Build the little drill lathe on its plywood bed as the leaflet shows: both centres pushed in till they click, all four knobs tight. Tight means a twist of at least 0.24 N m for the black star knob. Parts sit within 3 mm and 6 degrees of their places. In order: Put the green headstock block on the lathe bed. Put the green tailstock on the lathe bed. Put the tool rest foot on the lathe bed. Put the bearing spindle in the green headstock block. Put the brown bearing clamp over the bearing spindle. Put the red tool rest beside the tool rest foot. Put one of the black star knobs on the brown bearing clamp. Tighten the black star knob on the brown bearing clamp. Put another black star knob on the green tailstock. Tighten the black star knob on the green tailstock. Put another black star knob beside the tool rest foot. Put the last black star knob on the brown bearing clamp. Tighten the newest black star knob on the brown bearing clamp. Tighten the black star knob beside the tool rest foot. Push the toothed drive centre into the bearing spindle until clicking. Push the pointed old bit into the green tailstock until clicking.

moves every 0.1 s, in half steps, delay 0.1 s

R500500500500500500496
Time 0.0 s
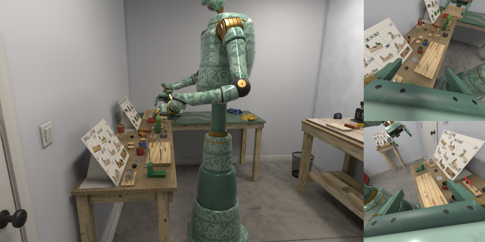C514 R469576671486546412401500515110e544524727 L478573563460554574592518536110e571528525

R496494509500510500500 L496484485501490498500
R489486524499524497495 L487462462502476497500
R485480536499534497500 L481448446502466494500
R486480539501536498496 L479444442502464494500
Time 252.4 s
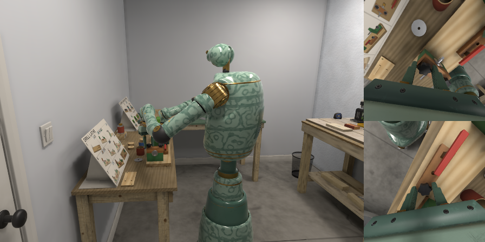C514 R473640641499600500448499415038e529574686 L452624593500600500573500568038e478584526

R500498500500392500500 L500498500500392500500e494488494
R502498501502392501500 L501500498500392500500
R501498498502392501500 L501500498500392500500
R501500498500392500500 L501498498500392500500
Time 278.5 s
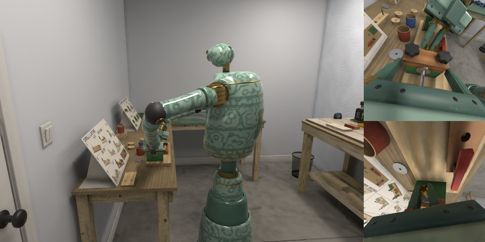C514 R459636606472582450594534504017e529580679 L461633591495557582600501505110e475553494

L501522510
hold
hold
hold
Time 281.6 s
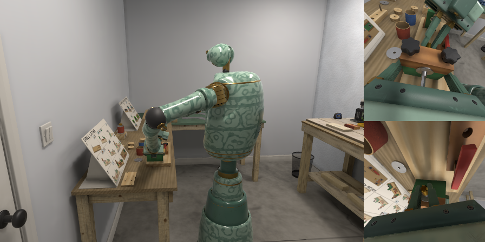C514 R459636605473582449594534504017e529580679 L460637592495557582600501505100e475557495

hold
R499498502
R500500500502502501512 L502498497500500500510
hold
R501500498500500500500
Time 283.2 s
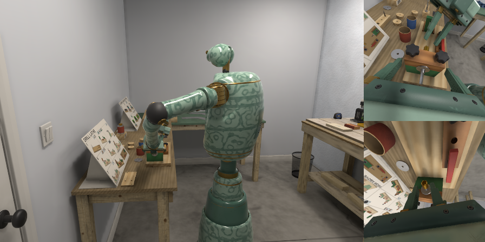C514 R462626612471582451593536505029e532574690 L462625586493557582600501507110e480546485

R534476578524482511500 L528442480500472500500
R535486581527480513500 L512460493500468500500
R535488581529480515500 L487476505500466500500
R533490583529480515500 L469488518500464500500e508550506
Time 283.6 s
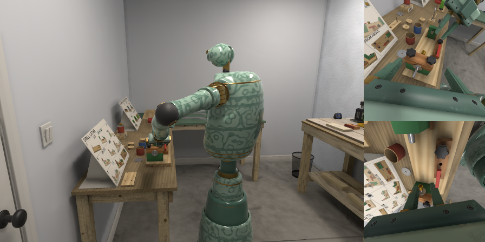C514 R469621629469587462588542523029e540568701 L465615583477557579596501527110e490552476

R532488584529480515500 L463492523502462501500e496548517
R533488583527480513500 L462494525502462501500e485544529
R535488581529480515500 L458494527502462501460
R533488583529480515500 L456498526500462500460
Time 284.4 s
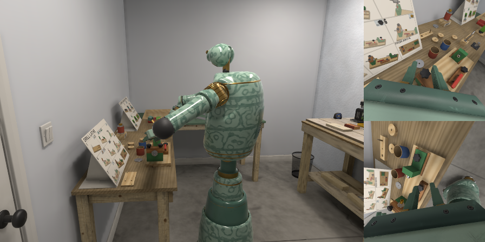C514 R483615664455589489566541563029e565559718 L447613593439557556568500574030e482570493

R530486578528482516500 L451500530499464502500
R531486579526482515500 L446500534499464502500
R531486579527482513500 L441500537500464500500
R531484579529482515500 L430500542500464500500
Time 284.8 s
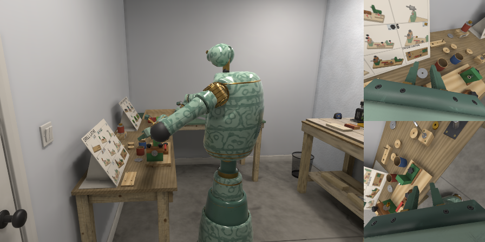C514 R490612681446584500551533579029e581554722 L435613599426557537545500589030e478577509

R530484578528480516500 L422500548499466502500
R530484578526480515500 L415500554499472502500
R531484579526482515500 L419498552500480500500
R531482579528482516500 L449498533500490500500
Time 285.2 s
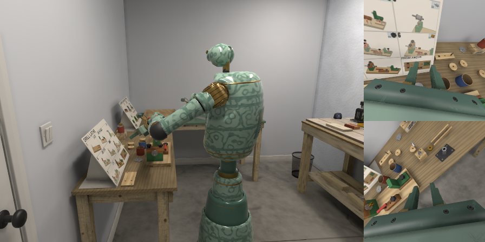C514 R496609698437577508536520591029e597548722 L418613610420557519523500597030e474579529

R532484577528482516500 L482498512
R532482574528480516500
R530482571526482515500
R518490546515490510500
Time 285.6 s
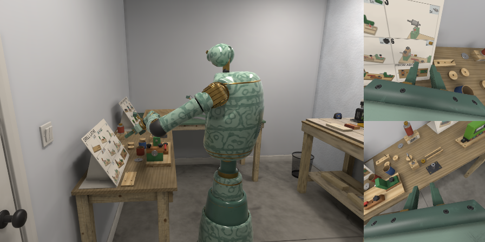C514 R503605715427567513521503598029e611541720 L414613612419557517521500598030e474578532

R506496516505496503500
hold
hold
hold
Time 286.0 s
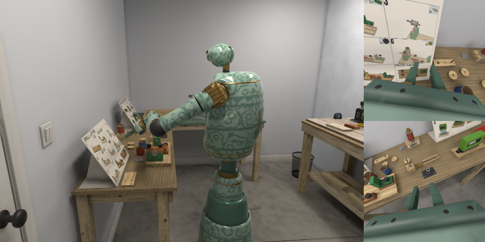C514 R504604719425564514517499599029e612540719 L414613612419557517521500598030e474578532

hold
B501499500
B504496500
B509491500
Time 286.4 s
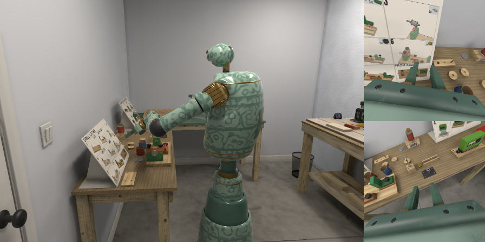C514 R504604719425564514517499598029e612540720 L414613613419557517521500598030e473578533

R501502503 B514486501
B518481501
B521477501
B524474501
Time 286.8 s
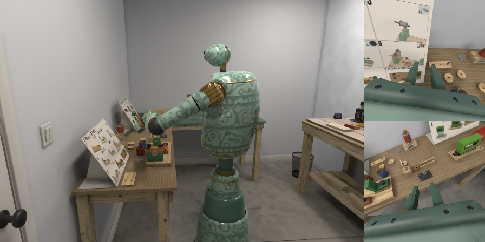C514 R500604729425564513517499599029e608540730 L409613623419557517521500598030e470578543

B526472501
B528471501
B529470501
B529470501
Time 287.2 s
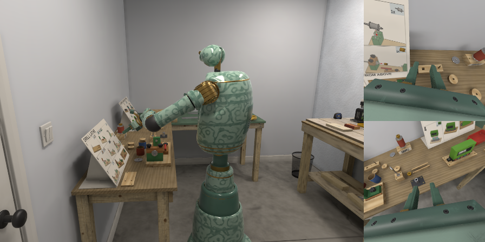C514 R493604745425564513517499599029e601540746 L403613638419557517520500598030e463578558

B528471501
B526472501
B523475501
B520479501
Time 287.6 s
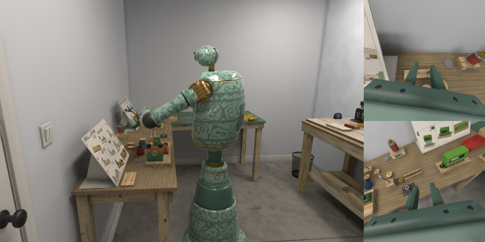C514 R486605760425564513517500599029e594540761 L397613653419557517520500598030e458578573

L501498498 B516483501
B512488501
B507493500
hold
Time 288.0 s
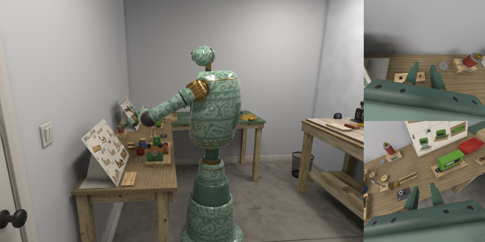C514 R483605767425564513516500599029e591540768 L394613660419557516520500598030e455578580

hold
L502540497
L501584498
L503604499
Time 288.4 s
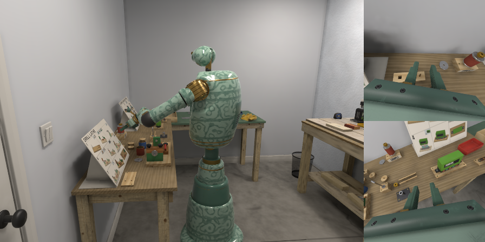C514 R483604767425564513516499599029e591540768 L394622660419557516520500598030e456581581

L504596498502500501500
L505560496
L506522499
hold
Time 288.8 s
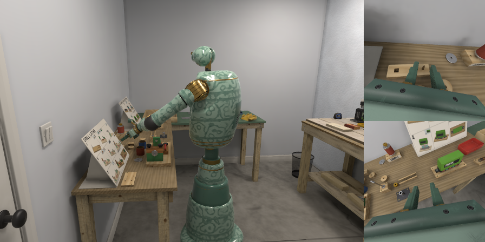C514 R483604767425564513516499599029e591540768 L394635659419556517520500598030e459585583

hold
L492514502499500502496
L484526506499500502495
L483530508
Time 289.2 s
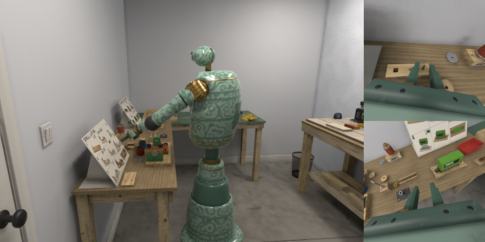C514 R483604767425564513516499599029e591540768 L392638660419556516520500598025e460586585

L485530504
L487530501
L487526501
L493516503
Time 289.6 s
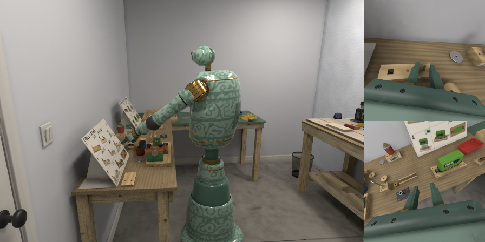C514 R483604767425564513516499599029e591540768 L389645661419556516520500598025e461587590

hold
hold
L501498498500500500475
hold
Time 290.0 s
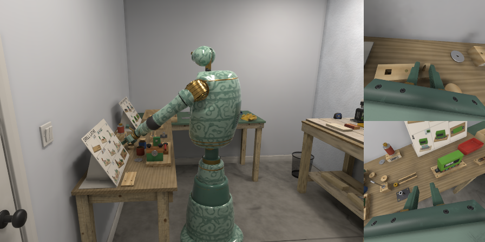C514 R483604767425564513516500599029e591540768 L389645661419556516520500598023e461587591

hold
hold
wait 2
R490506464500484500504 L500476500
R481512432499470502507 L505454496501498498500
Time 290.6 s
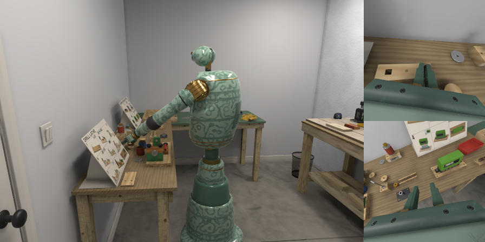C514 R483605766424564512515499599029e590541769 L389645661419556516520500598005e461586590

R477514417499464502500 L527446482504492493500
R478514418499464502503 L553450468506486487500e496498445
R479512416498462503500 L572456457512482482500
R478514418496462502504 L580466453515478478500
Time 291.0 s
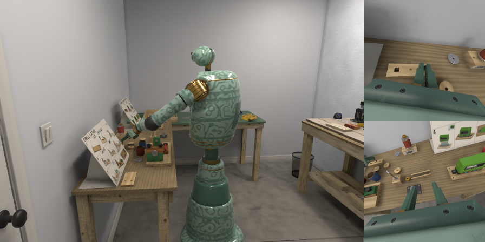C514 R478608749423564491489500599039e584545770 L397634656421560514513495599005e460586579

R478514418497464501500 L575478457514474476500
R480514422499464502503 L562486465514474476500
R486510438499472502500 L544492477512480482500
R490506457499480502500 L530498484509484487500
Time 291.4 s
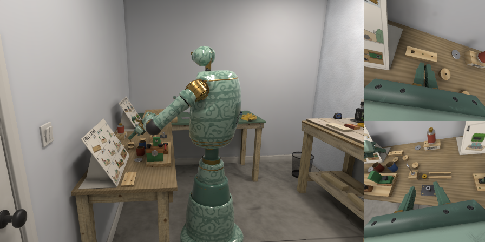C514 R473611732428562470463501593046e576550771 L411629648431571509495483598005e464590572

R493506464500484500500e469496503 L522500488506486487500
R491506463499484502500e457476507 L523498491506488487500
R491504460499484502503e442458507 L523498491508490488500
R490506457498480499500e426444503 L525500488509486487500
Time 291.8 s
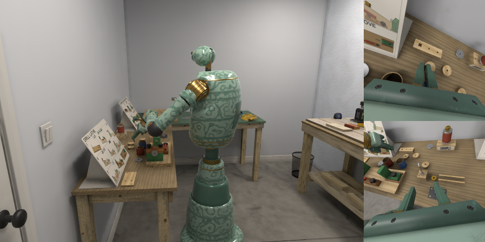C514 R471613724431561461452502587049e567546772 L416629646437577506484479596005e466592571

R489508452500478500500e415440498 L529498486510484485500
R487512448500474500504 L532498485511482483500
R488514436500470500500 L536502483513478480500
R483514428500466500503 L538500482516476477500
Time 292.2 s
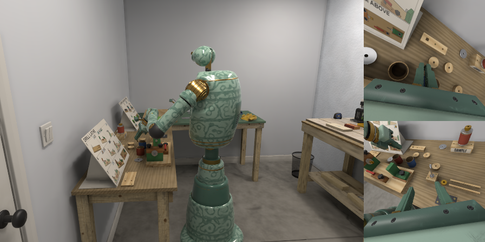C514 R469614713439561449437502577053e546533770 L423629643445583506470473592005e469595569

R485516422499464502500 L543502483514476476500
R486514421499462502503 L543502483515474474500
R486514421497462501500 L542502485517474475500
R486514421497464501504e420504451 L541502486517474475500
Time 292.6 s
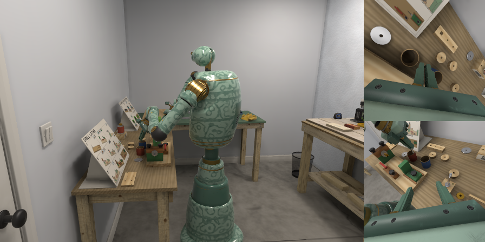C514 R465618696455560434418501557059e525530760 L432629639460591508448470580005e472597566

R485514422499464502500e426510448 L541502486517474475500
R484514424499464502503e432516447 L541500486517476475500
R485514422499464502500e438522446 L541500486517476475500
R484514424499464502503e445526446 L539500485515476474500
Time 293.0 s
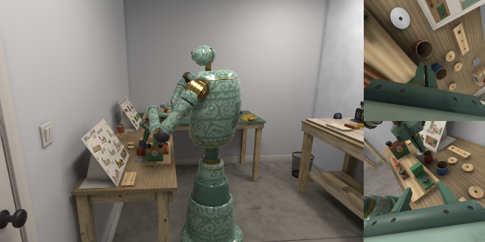C514 R462621679474559423406501533066e510533749 L440630636475596514429472565005e475599562

R485512425499464502500e445528439 L539500488515474474500
R485514425499464502503e452532439 L539500488517474475500
R485514425499464502500e456538437 L539500488517476475500
R486512435499468502500e464536439 L539498488517476475500
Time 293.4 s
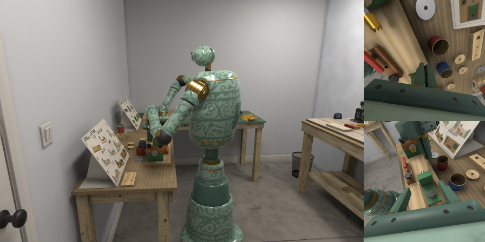C514 R458624662495558419400501506072e499540735 L449630633490597522414480547005e479599556

R493506464499482502500e482522466 L537500489517474475500
L534500492517474475500
R502500501 L533500493516476477500
L531500497516476477500
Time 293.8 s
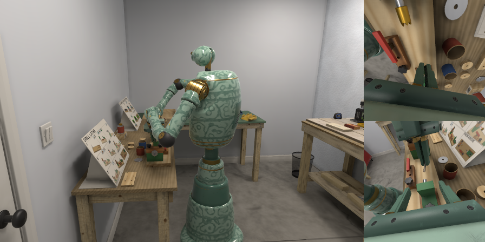C514 R457625656505557418400500495072e497543731 L456630631502594534404492528005e485599549

L527504496517476475500
L520506499517476475500
L511508505517474475500
L500512514517474475500
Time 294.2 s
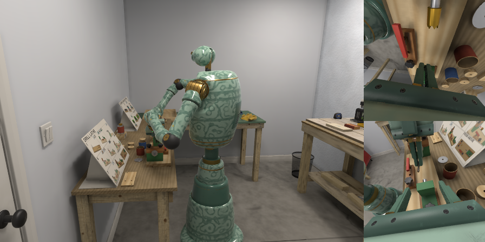C514 R457626656504557418400500495072e497543731 L461631631511588546401508510005e491601545

L486518524517476475500
L478520526513478480500
L484512516509486490500
L495502504
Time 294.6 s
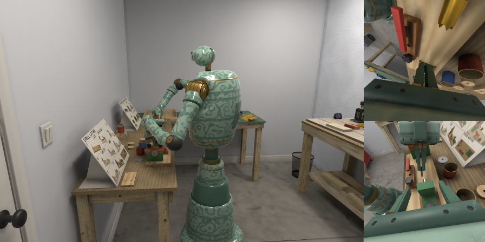C514 R457626656504557418400500495072e497543731 L458635636517580558403524495005e494604548

hold
hold
R499512494 L501500506
R499522487501498503497e501532498 L499500512
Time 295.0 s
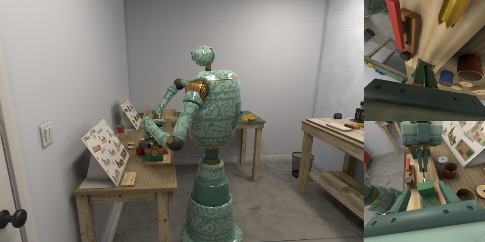C514 R457626656504557418400500495072e497544730 L458635636516579559403524494005e494604548

R500526486e504540501 L499500512
R501526488500500500496e504536498 L501500510
R502526487 L502500508
R502524487 L500500507
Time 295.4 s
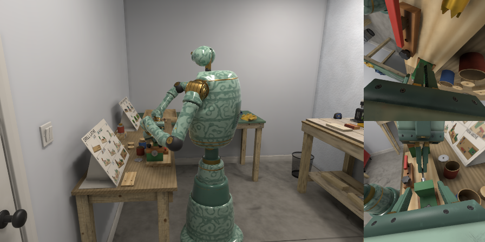C514 R457632653505558418400500494066e497552729 L458635638517579558403524495005e493604550

R501514491 L501500510
L499500512
L501500513
R501498503500500500460 L501500510
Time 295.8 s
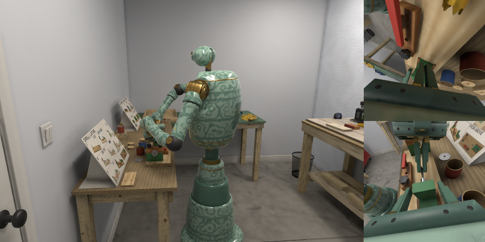C514 R457634651505558418400500494066e497554728 L458635639517580558403524495005e492604551

R501500503500500500460
R500500500500500500460
R500500500500500500490
R500500500500500500490
R500500500500500500490
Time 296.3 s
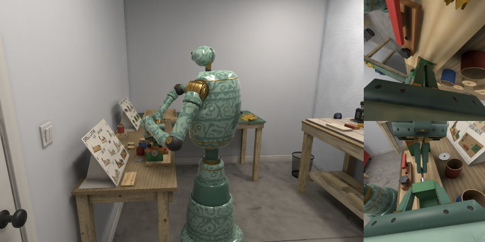C514 R457634651504558418400500494049e497554729 L458635639517579559403524495005e492605551

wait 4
L500502507
R501500498 L501502510
R501500496 L499502512
L501500510
R502500494 L499500512500500500500
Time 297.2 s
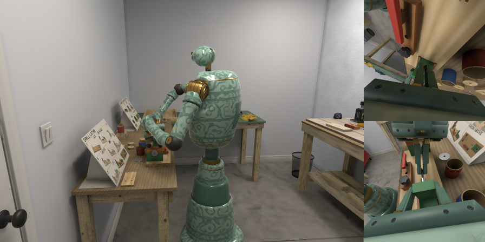C514 R457634651504558418400500494049e497554729 L458634641517580558403524495005e492605552

R501500491 L499500512
L500500514e504508515
R501500488 L500500514
hold
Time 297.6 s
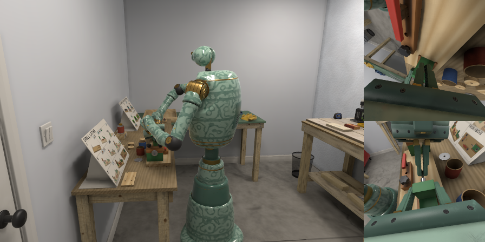C514 R457634651504558418400500494049e497554728 L458634642517580558403524495005e492605554

hold
R500500493 L501500506
R501500496 L501500503
R500500500 L501500498
R501500503 L501500496
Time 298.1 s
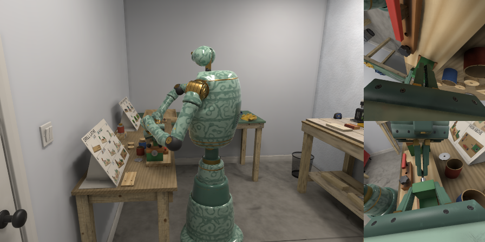C514 R457634651504558418400500494049e497554729 L458635642517579558403524495005e492606553

hold
hold
L499500497
R499500504500500500517 L500500500500500500513
hold
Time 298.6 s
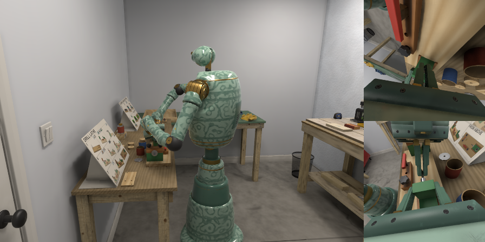C514 R457634651504558418400500494052e497554729 L458635642517579559403524495005e492606553

hold
hold
hold
hold
R501470513 L498470492
